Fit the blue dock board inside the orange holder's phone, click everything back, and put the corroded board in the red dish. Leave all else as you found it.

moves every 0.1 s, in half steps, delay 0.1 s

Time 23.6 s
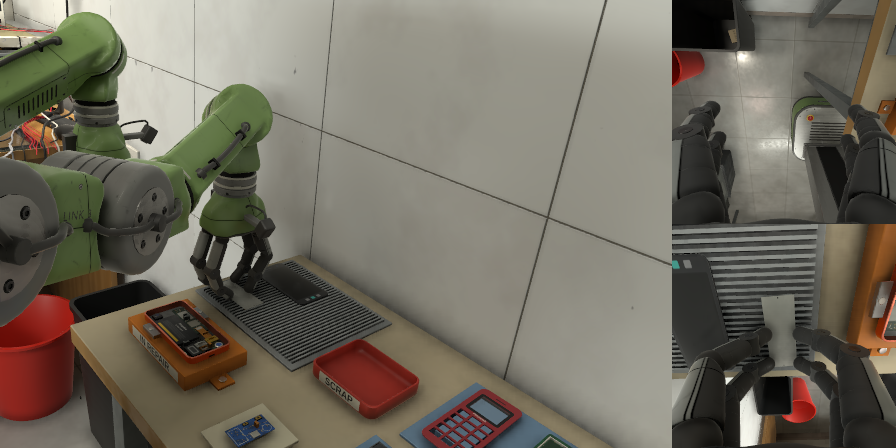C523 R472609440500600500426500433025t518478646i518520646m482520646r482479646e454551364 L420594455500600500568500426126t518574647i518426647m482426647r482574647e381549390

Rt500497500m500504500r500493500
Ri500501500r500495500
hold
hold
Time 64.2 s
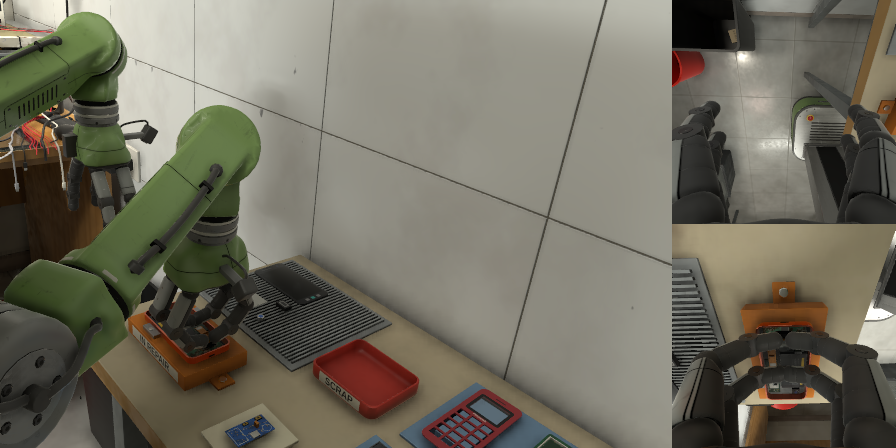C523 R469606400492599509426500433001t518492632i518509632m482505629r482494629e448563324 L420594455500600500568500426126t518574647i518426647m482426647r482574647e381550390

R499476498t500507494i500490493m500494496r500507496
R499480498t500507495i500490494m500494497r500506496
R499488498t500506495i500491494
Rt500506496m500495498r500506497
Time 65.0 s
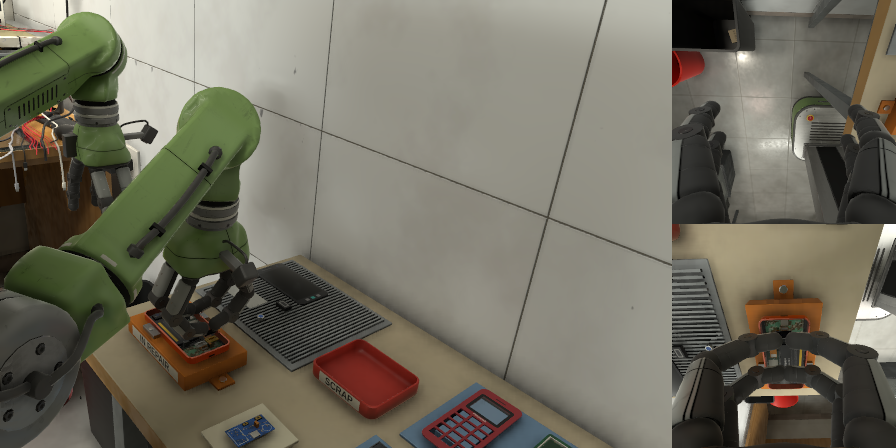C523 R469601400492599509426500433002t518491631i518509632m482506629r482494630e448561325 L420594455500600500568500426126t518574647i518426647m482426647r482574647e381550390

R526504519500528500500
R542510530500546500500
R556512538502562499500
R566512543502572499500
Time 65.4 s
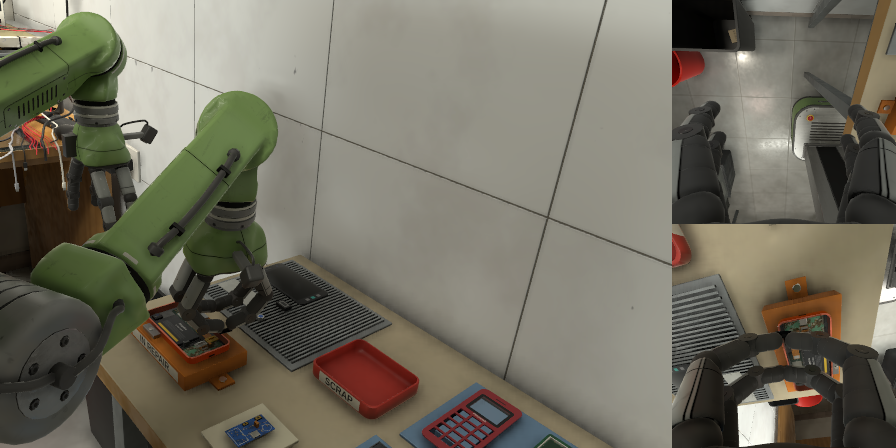C523 R475603405494599510412499453002t518491631i518509632m482506629r482494630e450562329 L420594454500600500568500426126t518574647i518426647m482426647r482574647e381550390

R568512544502574499500
R567514540502572499500
R559518535501564497500
R537528521501542497500
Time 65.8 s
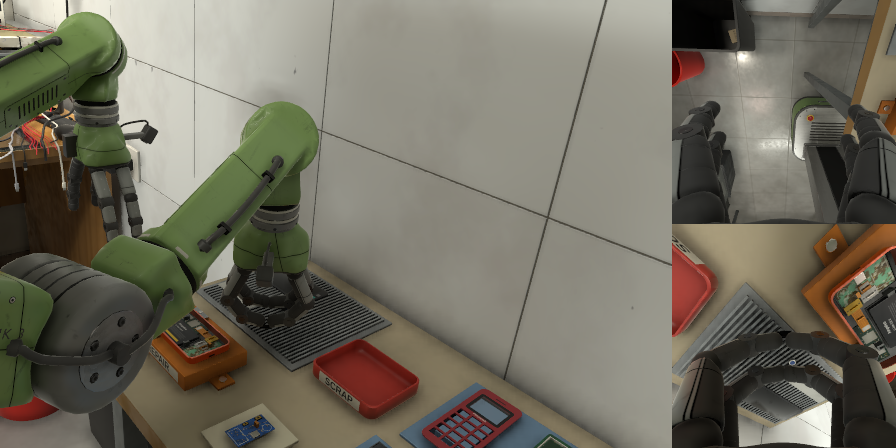C523 R488606413499599512400499498002t518491631i518509632m482506629r482494630e456563338 L420594455500600500568500426126t518574647i518426647m482426647r482574647e381550390

R516536509502518499500
R502528499
R499514498
R499504498500500500500
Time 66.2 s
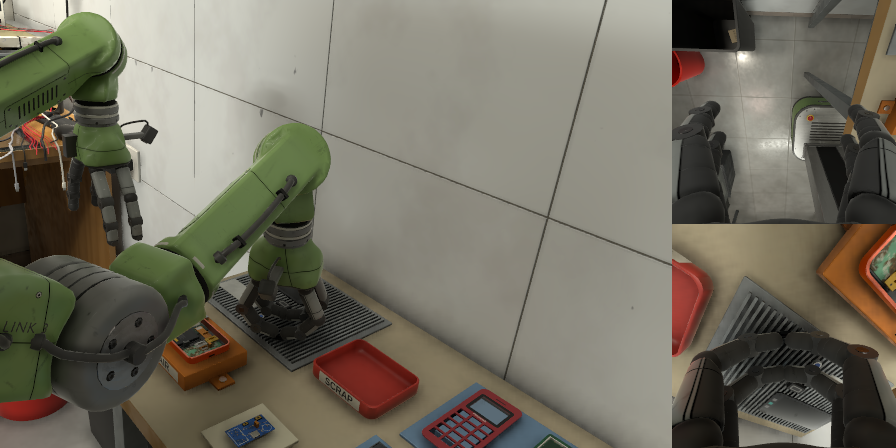C523 R493612416502599512401500517002t518491631i518509632m482506629r482494630e458565341 L420594455500600500568500426126t518574647i518426647m482426647r482574647e381550390

R499500498
R499500498
Rt500504497i500494496m500496498r500504497
Rt500501499i500498499m500499499r500501499
Rt500499500i500501500m500501500r500499500
Rt500498500m500501500r500499500
Rt500498500i500503500m500502500r500498500
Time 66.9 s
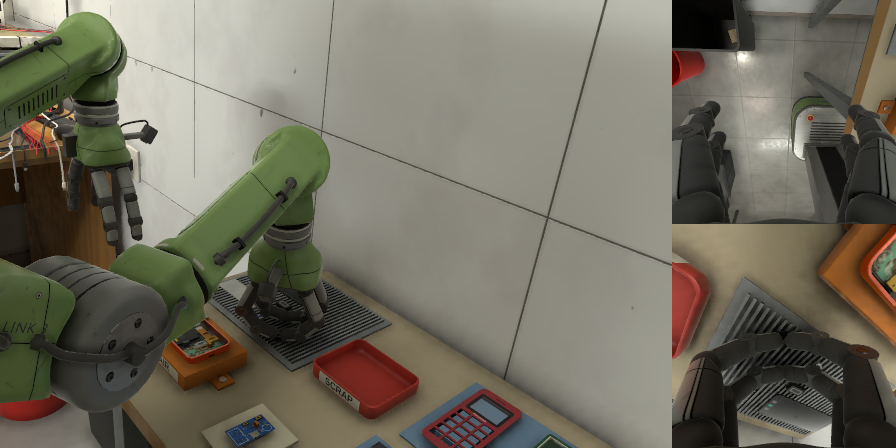C523 R493613416502599512401500517002t518491631i518510631m482507630r482493630e458565341 L420594455500600500568500426126t518574647i518426647m482426647r482574647e381550390

Rt500497500m500504500r500497500
Rr500497500
Rt500499500i500500499m500503501
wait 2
Rt500501499
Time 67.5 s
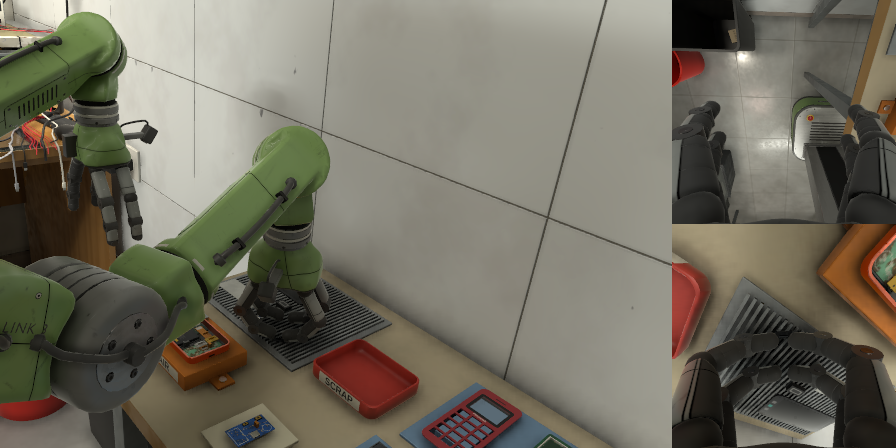C523 R493613416502599512401500517008t518488631i518512631m482511630r482489630e458565341 L420594455500600500568500426126t518574647i518426647m482426647r482574647e381550390

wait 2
R492472494499504498500
R479448488499510498500
R445448470499528496500
R414464454496544495500t500502500i500498500m500499500r500501500
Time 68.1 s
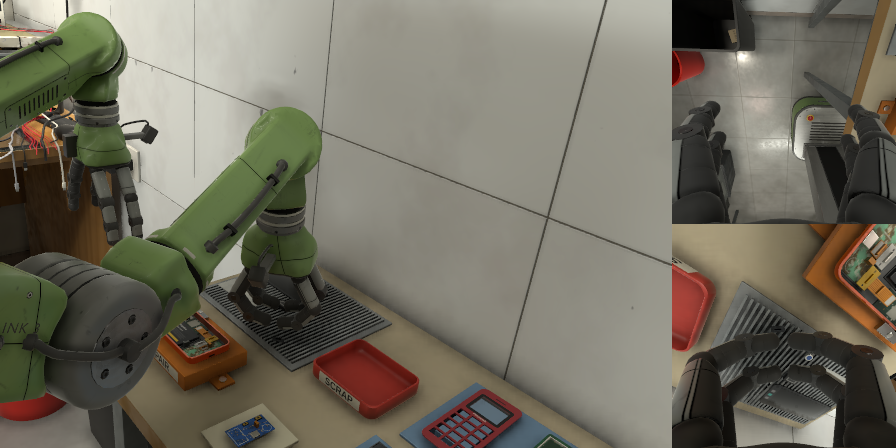C523 R490606415504599512402501522007t518489630i518512630m482511631r482489630e457564340 L420594455500600500568500426126t518574647i518426647m482426647r482574647e381550390

R411476453494544496500t500502499i500498499m500497499r500502499
R432482462495536498500t500501500i500498500m500499500r500501500
R463492479497520499500t500501499i500498499m500497499r500502499
R487498492498508501500t500500501i500500501m500500501r500500501
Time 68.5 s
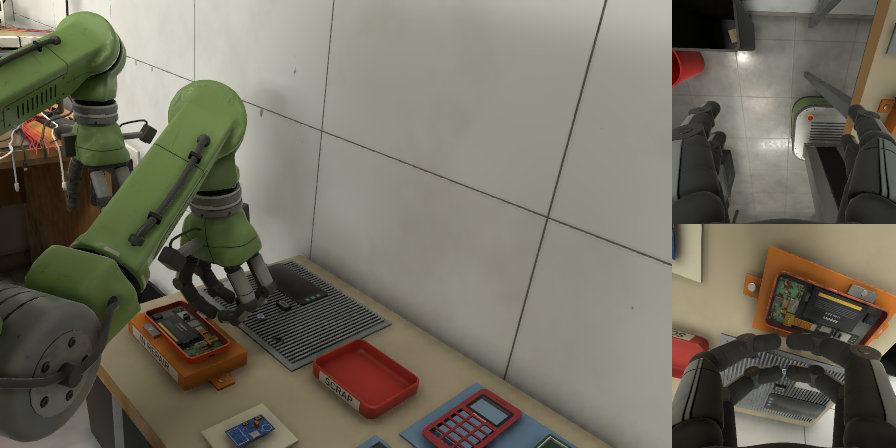C523 R474601406510599507413505548003t518490630i518510630m482509630r482490630e449566333 L419594454500600500568500426126t518574647i518426647m482426647r482574647e381550390

Ri500500501
hold
R499504498
R497520497
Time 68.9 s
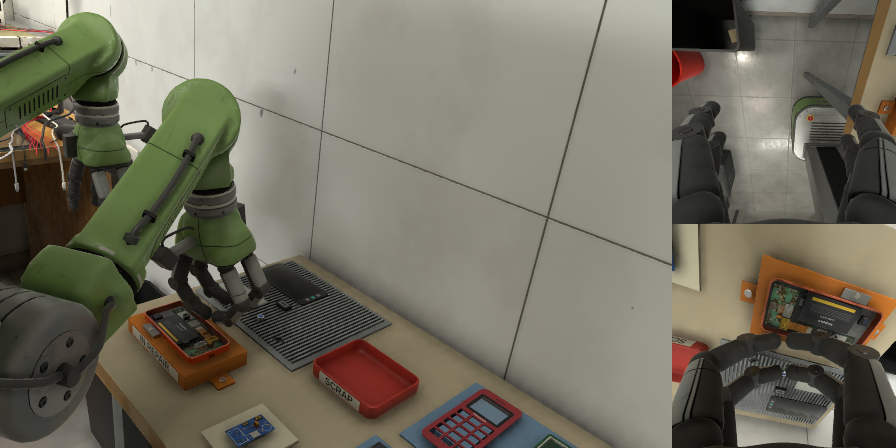C523 R474601406509599507413505550003t518490631i518510631m482509631r482490631e448566332 L420594455500600500568500426126t518574647i518426647m482426647r482574647e381550390

R497536497
R499532498
R502518499
R499508498
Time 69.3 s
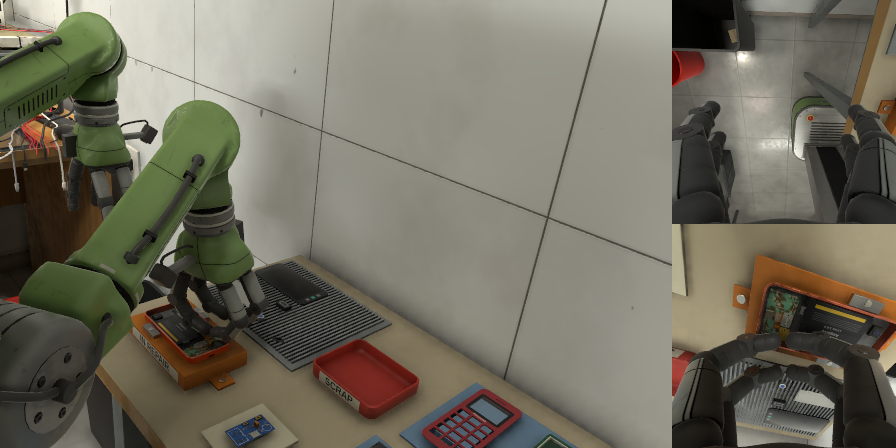C523 R474607406509599506413505550003t518490631i518510631m482509631r482490631e448568331 L420594455500600500568500426126t518574647i518426647m482426647r482574647e381550390

R499504498
hold
hold
Rt500503500i500498501m500497500r500503500
Rt500505500i500495501m500495500r500505500
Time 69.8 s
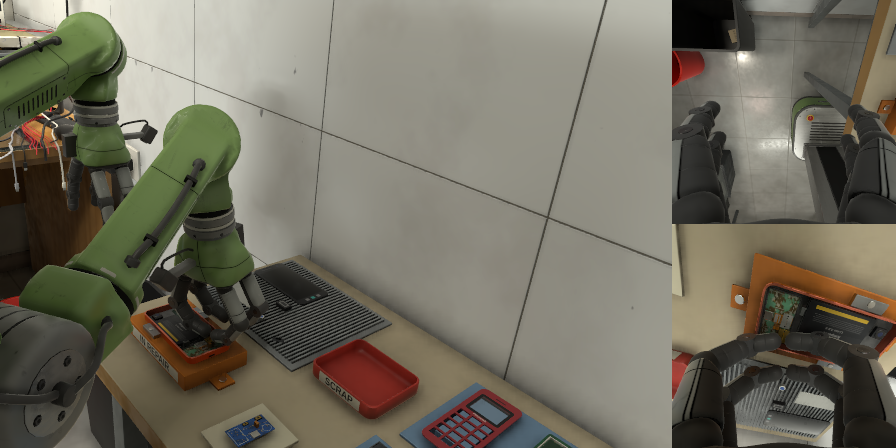C523 R474608406509599507413505550002t518490631i518509630m482509631r482490631e448569331 L420594454500600500568500426126t518574647i518426647m482426647r482574647e381550390

Rt500505500r500505500
Rt500502498i500497498m500496497r500504498
Rt500506495i500491493m500490493r500509493
R499502498t500510491i500485488m500485488r500515488
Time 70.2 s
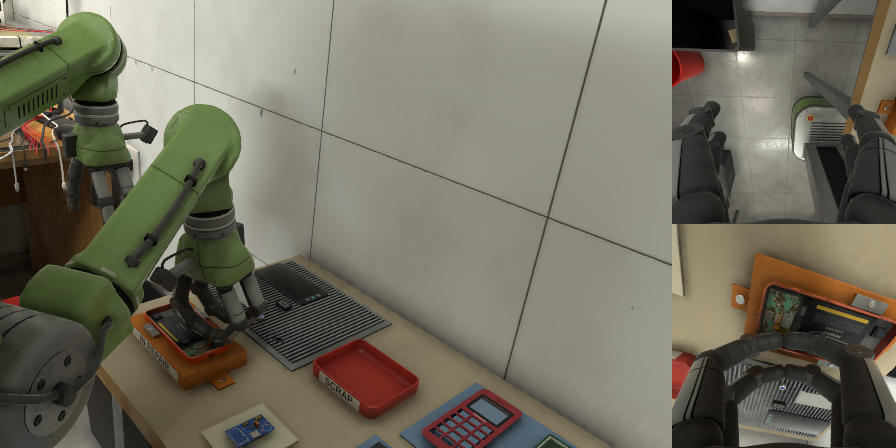C523 R474608406509599507413505550000t518493631i518507631m482506631r482494631e448569331 L420594454500600500568500426126t518574647i518426647m482426647r482574647e381550390

Rt500511491i500484488m500484488r500515488
Rt500512492i500483488m500484489r500516490
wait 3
R499498498
R499496498
R499492498
R499490498
R497488499t500512491i500481487m500483489
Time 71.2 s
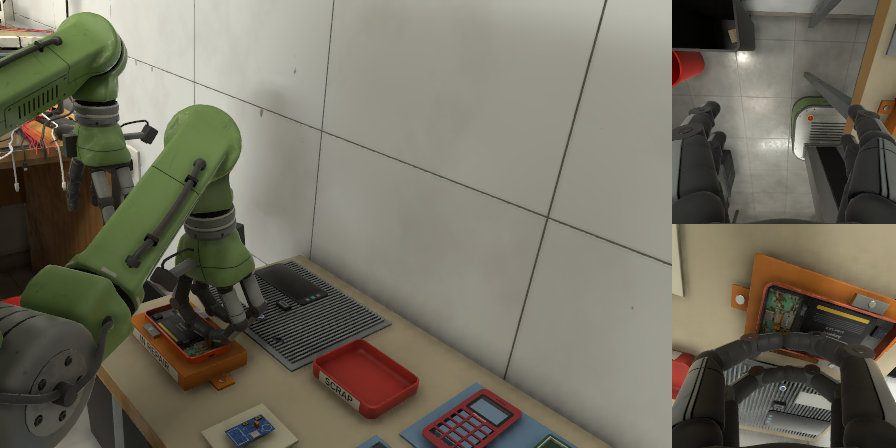C523 R474608406509599506413505550000t518493631i518507631m482505630r482495629e448569331 L420594455500600500568500426126t518574647i518426647m482426647r482574647e381550390

Ri500483488r500516490
R499498498
hold
hold
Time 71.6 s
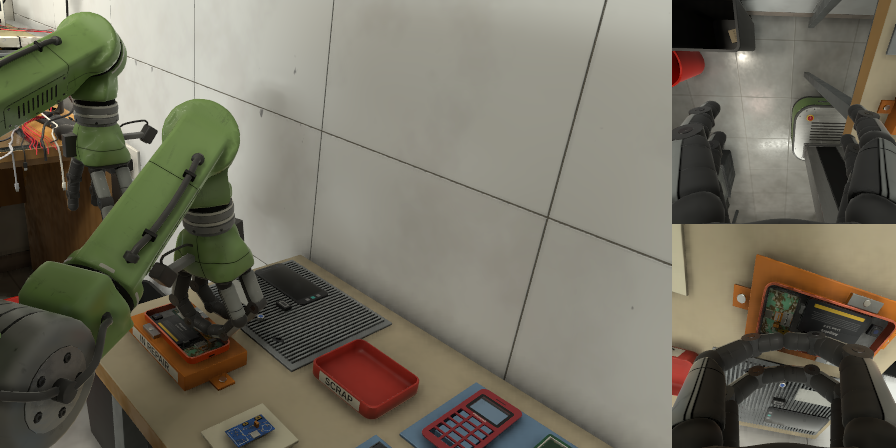C523 R474607406509599507413505550000t518494631i518506630m482505630r482495629e448568331 L420594455500600500568500426126t518574647i518426647m482426647r482574647e381550390

R499496498t500510493i500484490m500485490r500515491
R499492498i500486491m500486492r500513492
R499484498t500509494m500487492r500512493
R499478498t500508494i500487492
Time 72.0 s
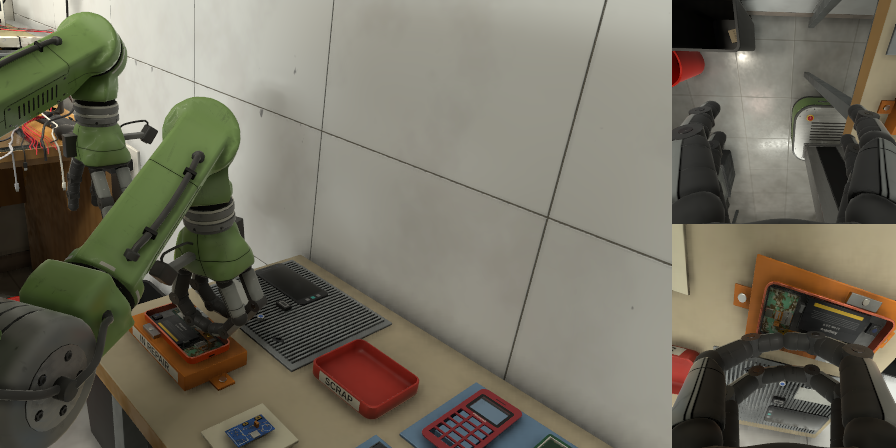C523 R474606406509599507413505550000t518494631i518506631m482505630r482495630e448568331 L420594455500600500568500426126t518574647i518426647m482426647r482574647e381550390

R499476498i500488493m500488493
R499480498t500508495r500511494
Ri500489493m500489493
R499496498
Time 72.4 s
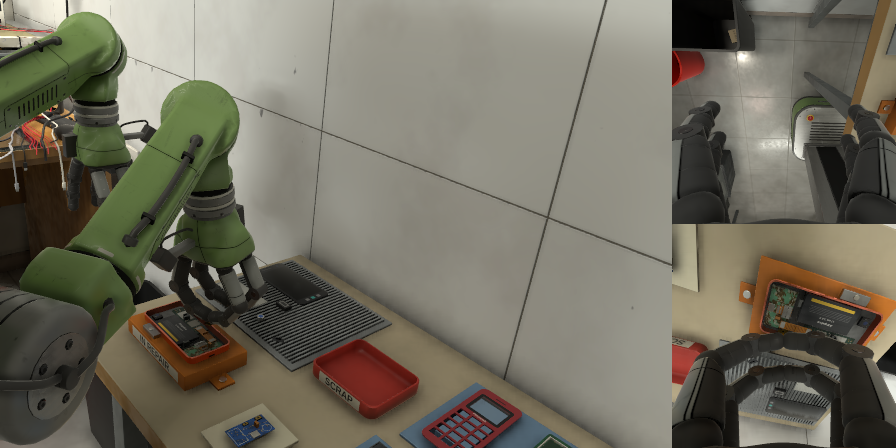C523 R474601406509599507413505550000t518494631i518506631m482505630r482495630e448566332 L420594455500600500568500426126t518574647i518426647m482426647r482574647e381550390

hold
Rt500507495r500510494
R504500499500498500500
R520502508500496500500
R539506520501492502500
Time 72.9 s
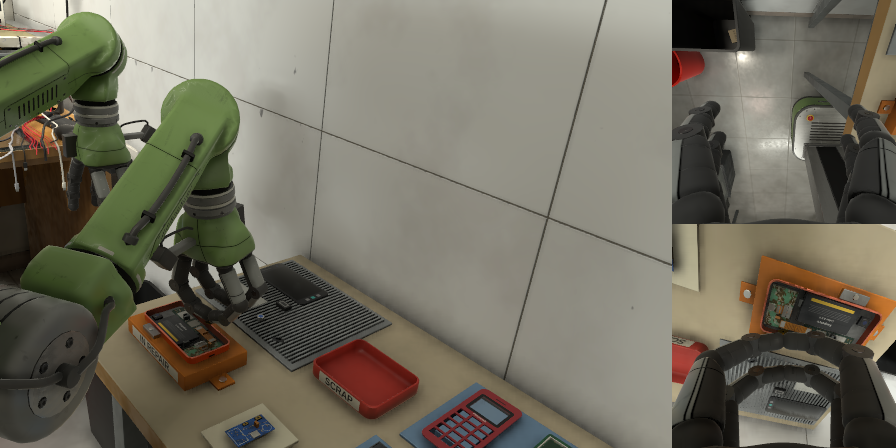C523 R474601406509599507413505549000t518494631i518506631m482505630r482495630e448566332 L420594455500600500568500426126t518574647i518426647m482426647r482574647e381550390

R561510536501488504500
R580516546504484505500
R587518550504482505500
R582522546503482503500
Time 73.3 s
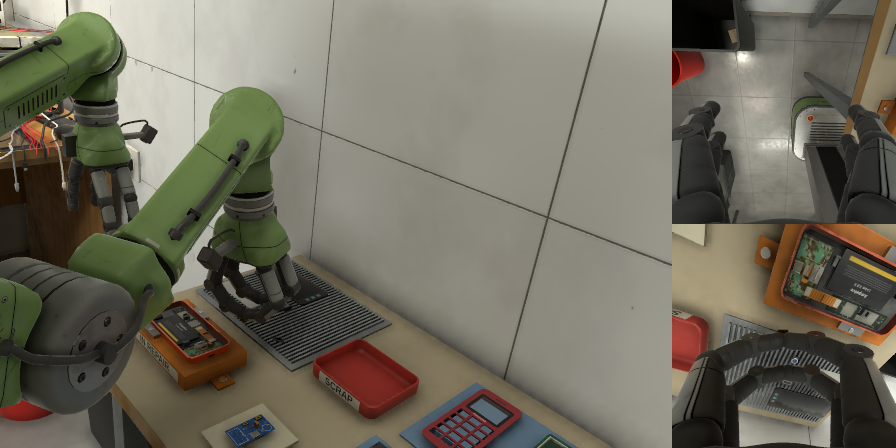C523 R486604413506600508409502542000t518494631i518506631m482505630r482495630e454564340 L420594455500600500568500426126t518574647i518426647m482426647r482574647e381550390

R552532528503488501500
R523540511
R504530501
R499512498
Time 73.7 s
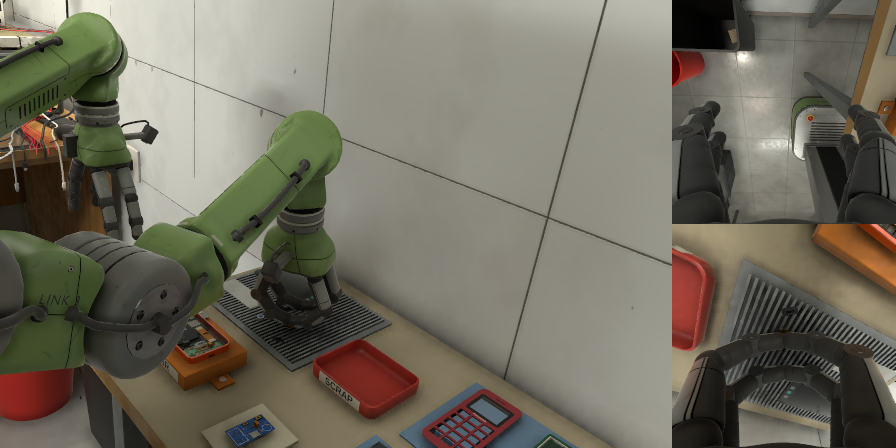C523 R497611420503600508406500534000t518494631i518506631m482505630r482495630e461563347 L420594455500600500568500426126t518574647i518426647m482426647r482574647e381550390

hold
R499502498
hold
Rt500505496i500492495m500492495r500508496
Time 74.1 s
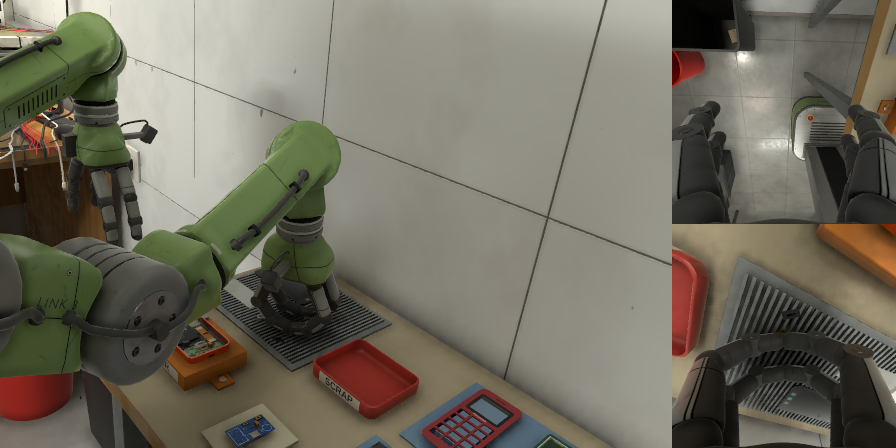C523 R497613420503600509406500534000t518494631i518506631m482505630r482495630e461563346 L420594455500600500568500426126t518574647i518426647m482426647r482574647e381550390

Rt500502499i500497499m500498499r500502499
Rt500497500i500503500m500503500r500497501
Ri500504500m500504500r500496500
Rr500497500
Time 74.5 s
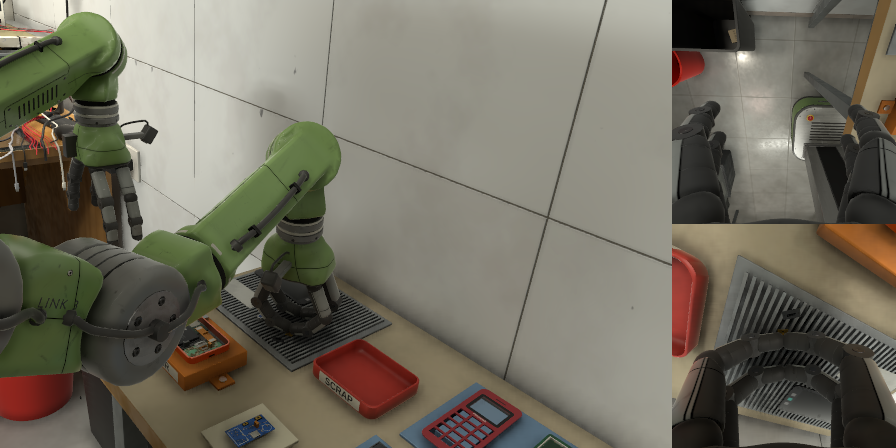C523 R498613420504600509406500534000t518493631i518507631m482507631r482493631e461563346 L420594455500600500568500426126t518574647i518426647m482426647r482574647e381550390

Rt500499500
hold
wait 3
R497476497
R488456491502508499500
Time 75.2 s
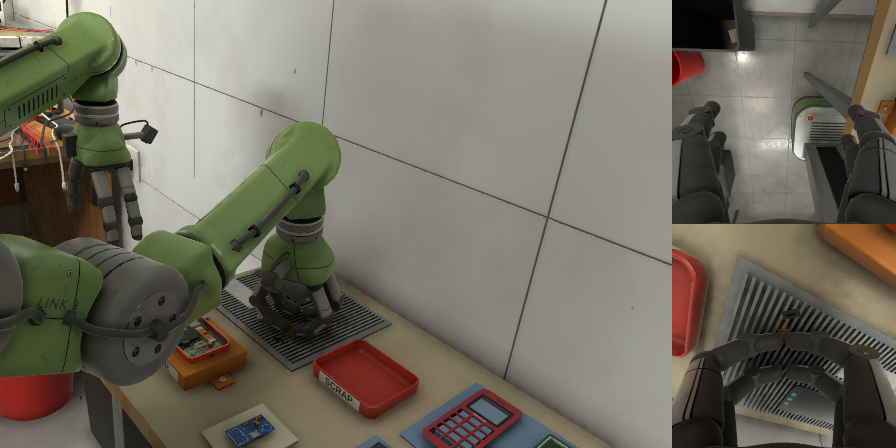C523 R498613420504600509406500534003t518491631i518510631m482510631r482491631e461563346 L420594455500600500568500426126t518574647i518426647m482426647r482574647e381550390

R459454478502530499500
R427468462497554499500
R411476453497568499500
R411482451497570499500
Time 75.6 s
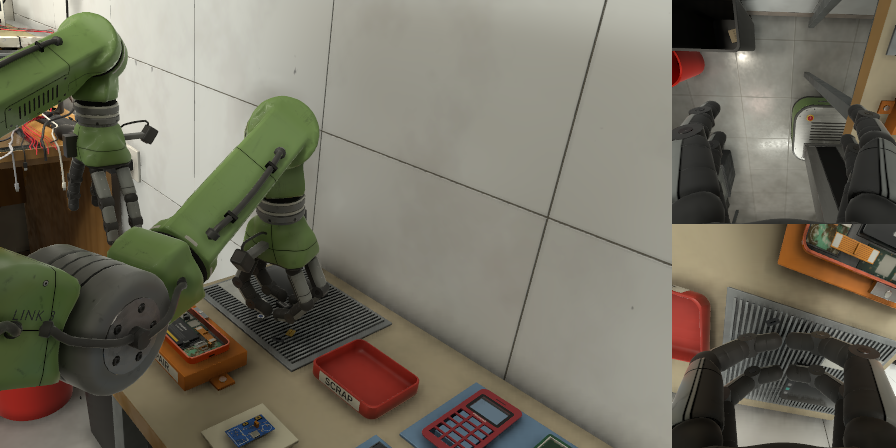C523 R490605416506599509415501552003t518491631i518510631m482510631r482490631e456564343 L420594455500600500568500426126t518574647i518426647m482426647r482574647e381550390

R424486459498558501500
R445490470498542501500
R471496485498524501500
R489500493
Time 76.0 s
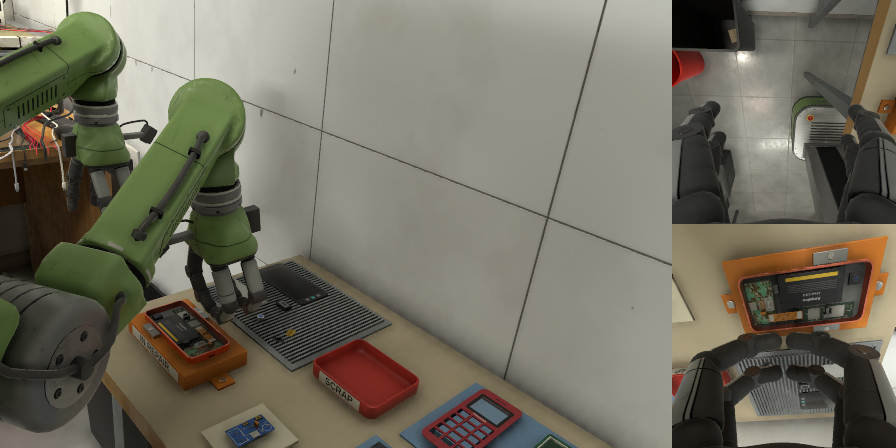C523 R474601408510599505443502582003t518491631i518510631m482510631r482490631e449567335 L420594454500600500568500426126t518574647i518426647m482426647r482574647e381550390

hold
hold
R499520498
R499538498
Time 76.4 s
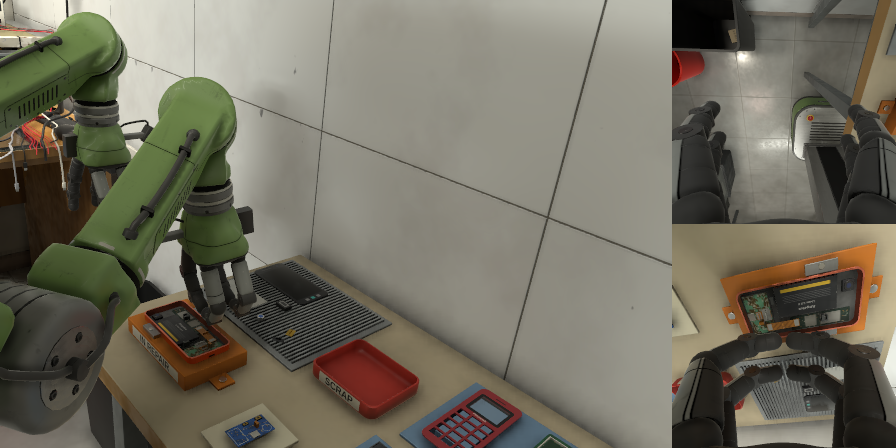C523 R473602407510599504446502584003t518491631i518510631m482510631r482490631e448567335 L420594455500600500568500426126t518574647i518426647m482426647r482574647e381550390

R499534496
R501516497
R499506498
R499504498
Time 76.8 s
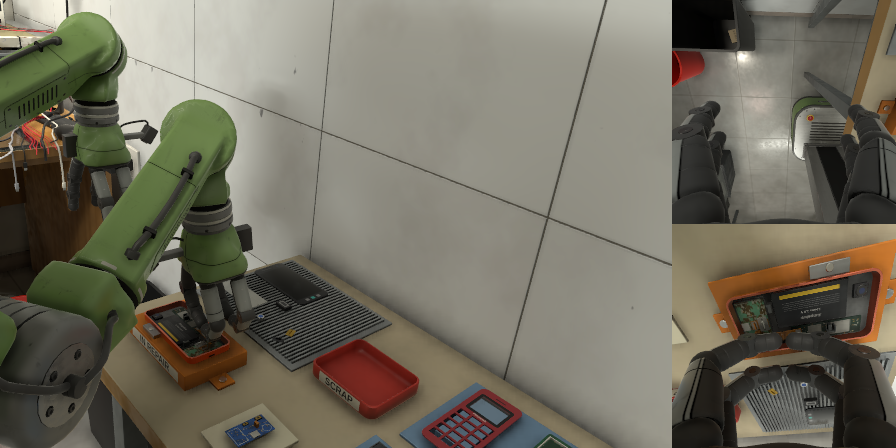C523 R473608407510599504446502584003t518491631i518510631m482510631r482490631e448570334 L420594455500600500568500426126t518574647i518426647m482426647r482574647e381550390

hold
hold
Rt500503500i500497500m500497500r500503500
Rt500505500i500495500m500495500r500505500
Ri500495500m500495500r500505500
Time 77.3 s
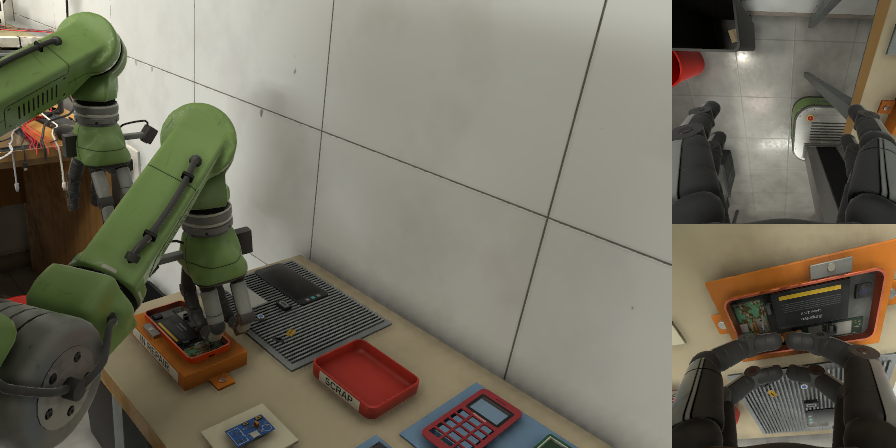C523 R473608407510599504446502584002t518492631i518509631m482509631r482491631e448570334 L420594455500600500568500426126t518574647i518426647m482426647r482574647e381550390

Rt500502498i500497498m500497498r500503498
Rt500502497i500496496m500496496r500504496
Rt500505497i500494496m500494496r500506496
hold
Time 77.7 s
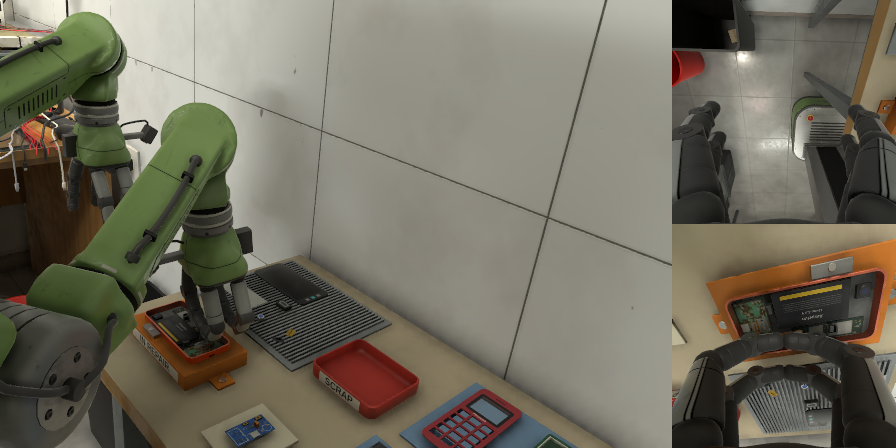C523 R473608407510599504446502584000t518493631i518507630m482506630r482494630e448570334 L420594454500600500568500426126t518574647i518426647m482426647r482574647e381550390

Rt500506497i500493497m500494497r500506497
R499500498i500492496m500493497r500507497
Rt500506496i500491495m500492496r500508496
Rt500507496i500490494m500491495r500509495
hold
Rt500508495i500489493m500490494r500510494
hold
Rt500509494i500487492m500488493r500512493
hold
Rt500510494i500486491m500487492r500513492
Rt500510493i500485490m500486491r500514491
hold
Rt500511492i500484488m500485489r500515489
hold
Rt500512491i500482487m500483488r500517488
hold
Rt500513491i500481486m500482487r500518487
R499498498
R499496498
R499494498
R499492498
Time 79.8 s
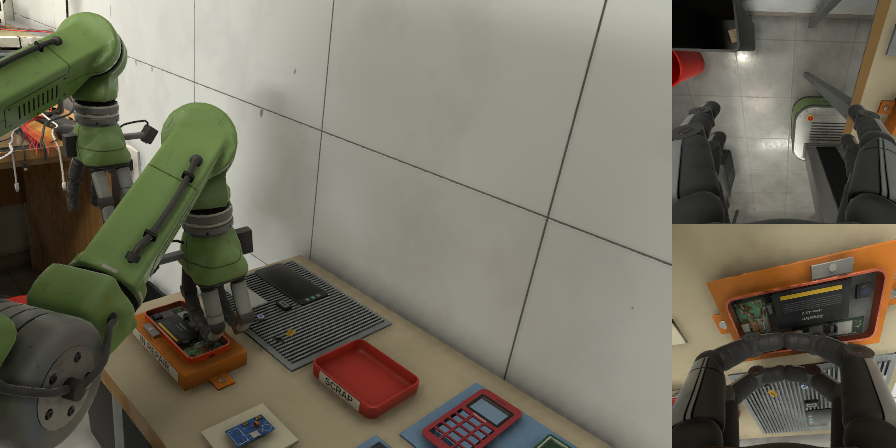C523 R473608407510599504446502584000t518494631i518507631m482506630r482494630e448570334 L420594455500600500568500426126t518574647i518426647m482426647r482574647e381550390

R500490500
R499490498t500513490m500481487
hold
R499498498
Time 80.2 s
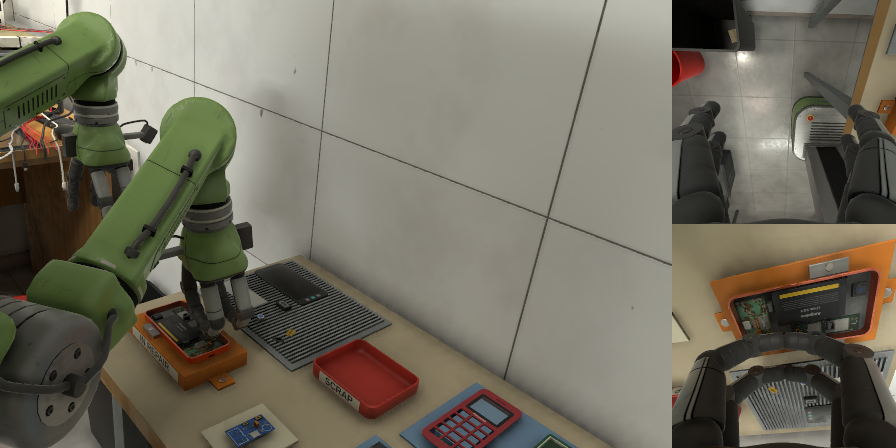C523 R473607407510599504446502584000t518495631i518506631m482505630r482495630e448570334 L420594454500600500568500426126t518574647i518426647m482426647r482574647e381550390

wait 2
R499496498t500512492i500483489m500484490r500516490
R499492498t500510493i500485490m500486491r500514491
R499484498i500486491m500487492r500513492
R499480498t500509493m500488492r500512492
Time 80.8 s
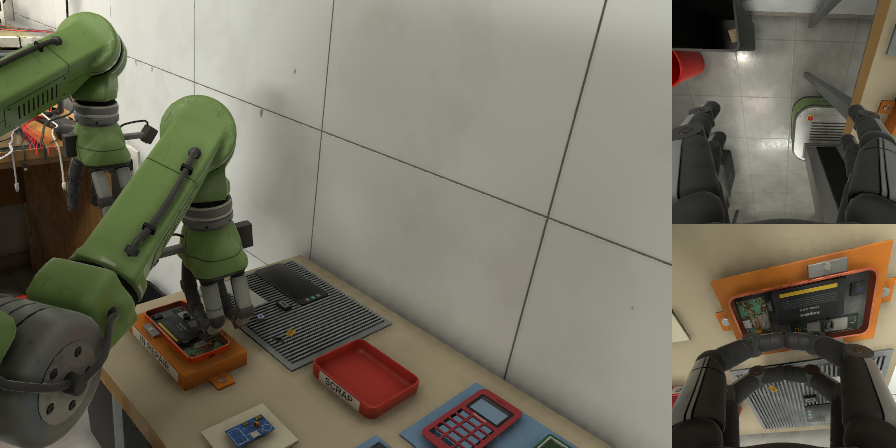C523 R473606407510599504446502584000t518495631i518506631m482505630r482495630e448569334 L420594455500600500568500426126t518574647i518426647m482426647r482574647e381550390

R501478497t500508494i500487492m500489493r500511493
R499480498i500488492
Rr500511494
R499496498i500488493
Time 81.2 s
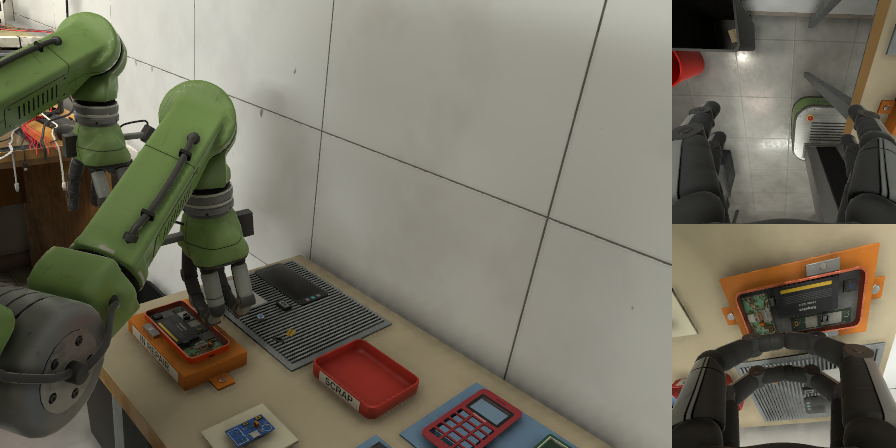C523 R473602407510599504446502584000t518495631i518506631m482505630r482495630e448567335 L420594455500600500568500426126t518574647i518426647m482426647r482574647e381550390

Rt500508495m500489494r500510494
hold
R504498499m500490494
R524502508500496500500
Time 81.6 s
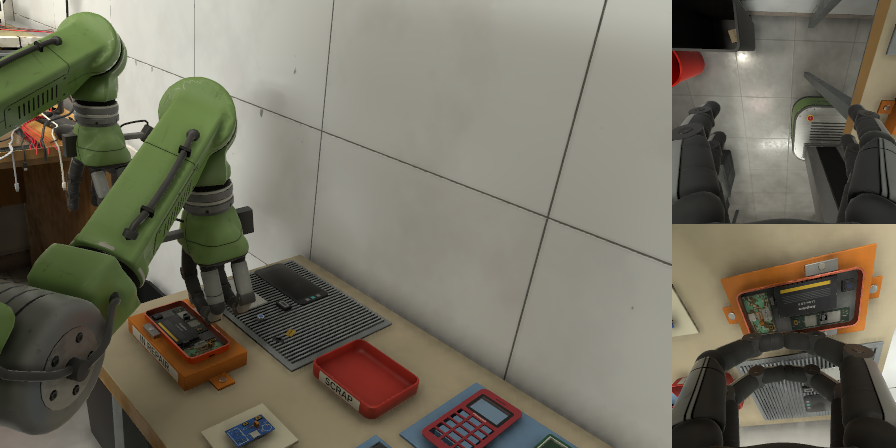C523 R473602407510599504446502584000t518495631i518506631m482505630r482495630e448567335 L420594455500600500568500426126t518574647i518426647m482426647r482574647e381550390

R548506521503492501500
R578510536503488501500
R601514547503484501500
R609514551503482501500
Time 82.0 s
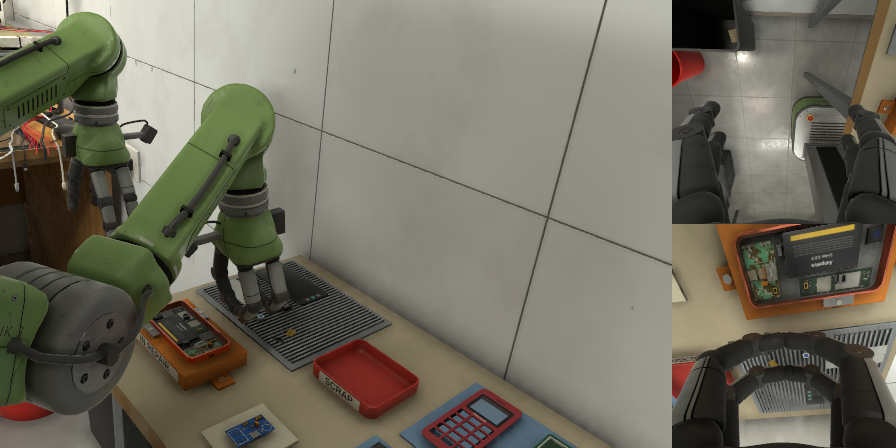C523 R485603413509600505441501581000t518495631i518506631m482505630r482495630e453566340 L420594454500600500568500426126t518574647i518426647m482426647r482574647e381550390

R604518548502482499500i500489493
R573530532504488499500
R537540515
R511532502
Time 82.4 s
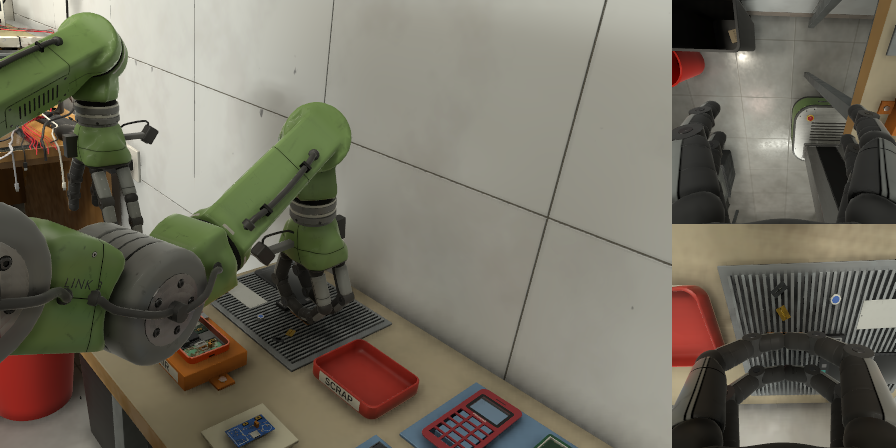C523 R503609422507600506433500574000t518495631i518506631m482505630r482495630e464562350 L420594455500600500568500426126t518574647i518426647m482426647r482574647e381550390

R501514497
R497506497
Re500490500
hold
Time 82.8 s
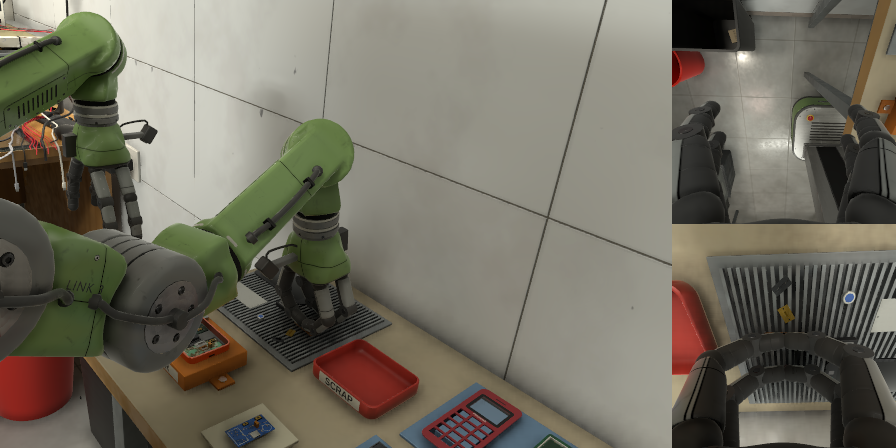C523 R504612422508599507433500574000t518495631i518506631m482505630r482495630e464563350 L420594454500600500568500426126t518574647i518426647m482426647r482574647e381550390

Rt500505496i500491495m500492496r500508496
Rt500502498i500497498m500497498r500502499
Rt500497500i500502500m500503500r500497501
Rt500496500i500503500m500504500r500496500
hold
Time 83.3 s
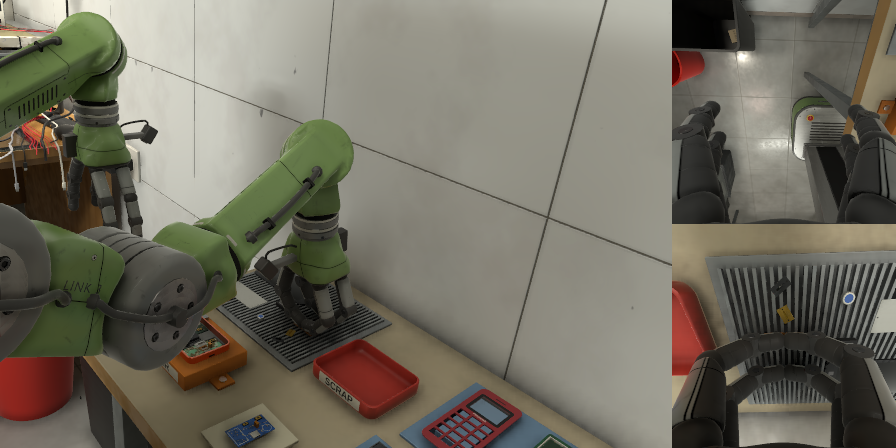C523 R504613422508599507433500574000t518494631i518507631m482506631r482493631e464562350 L420594455500600500568500426126t518574647i518426647m482426647r482574647e381550390

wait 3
Rt500500499
hold
hold
R499478496
R491458493
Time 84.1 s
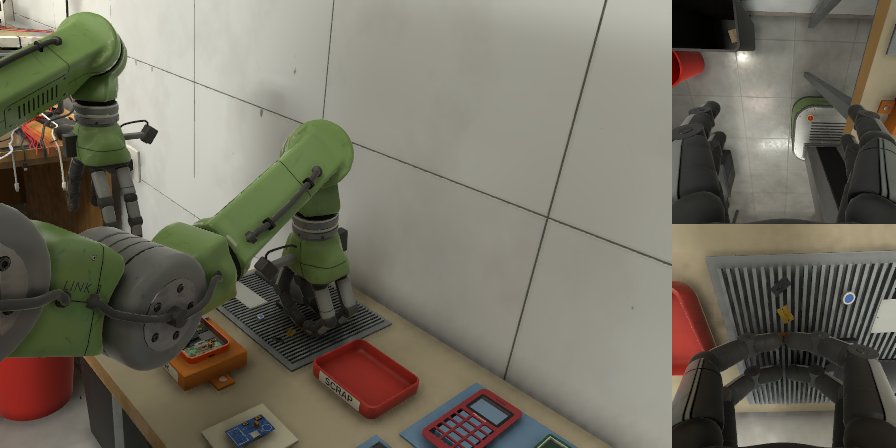C523 R504613422508599507433500574002t518491630i518509631m482510631r482491631e464562350 L420594455500600500568500426126t518574647i518426647m482426647r482574647e381550390

R464458477497506499500
R436470457493512498500
R417480444492516496500
R409484441492518496500
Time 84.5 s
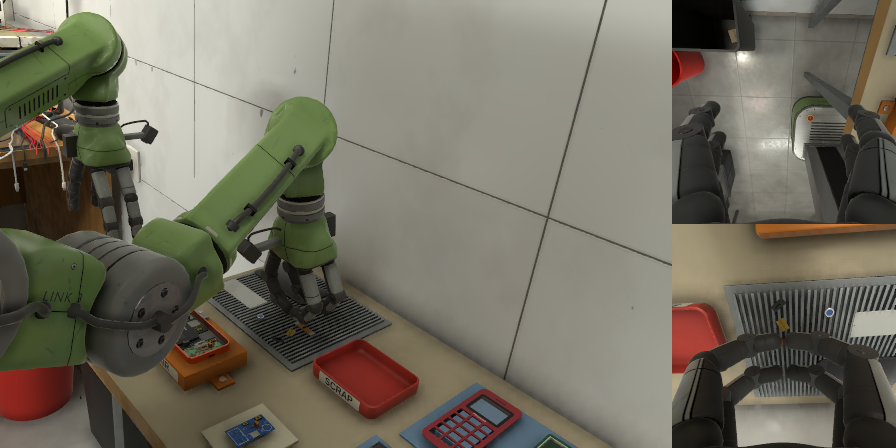C523 R497605418509599505436502577002t518491630i518509631m482510631r482491631e460563347 L420594455500600500568500426126t518574647i518426647m482426647r482574647e381550390

R409488441490518497500
R417488444491516499500
R434490455493512498500
R450494467496510499500
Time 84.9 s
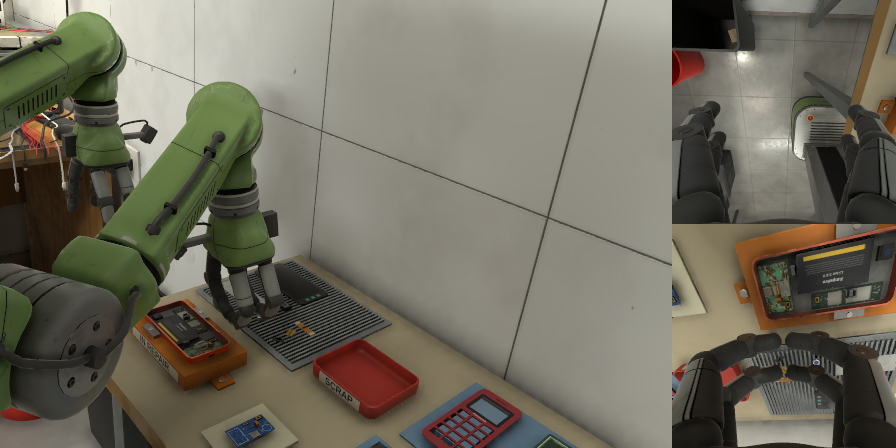C523 R481602407512599500445507583002t518491630i518509631m482510631r482490631e450565337 L420594454500600500568500426126t518574647i518426647m482426647r482574647e381550390

R473498482496506501500
hold
R499500498
hold
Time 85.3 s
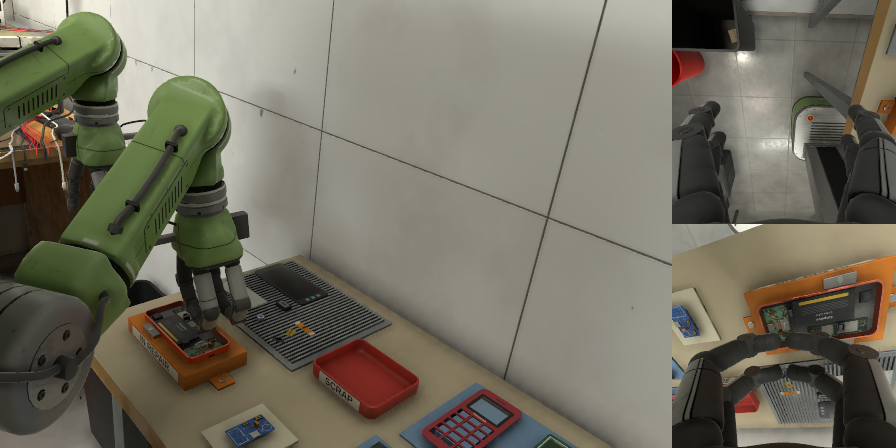C523 R473601401512599497450509586002t518491630i518509631m482510631r482491631e447565333 L420594454500600500568500426126t518574647i518426647m482426647r482574647e381550390

R499502496
R499520496
R499536496e499516496
R499532498e498510494
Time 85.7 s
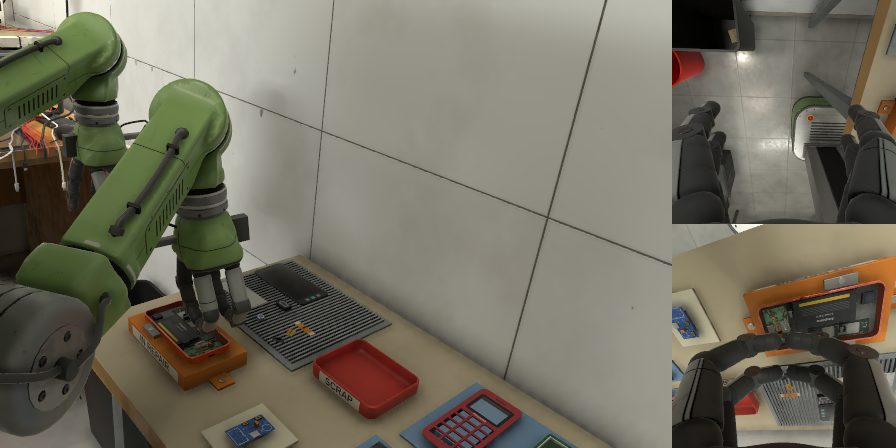C523 R473603401512599496450509586002t518491630i518509631m482510631r482491631e447566333 L420594455500600500568500426126t518574647i518426647m482426647r482574647e381550390

R499516498
R499508498
R499504498
hold
